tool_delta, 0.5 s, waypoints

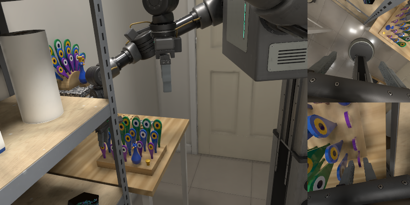R -252 553 959, -13 99 5, -34 1 -94, 24. L 17 223 697, 0 100 0, -1 0 100, 110. Base. Camera 663, -3 38 92, 100 8 0

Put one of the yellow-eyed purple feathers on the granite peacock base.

R500502526500500500500 L500500500
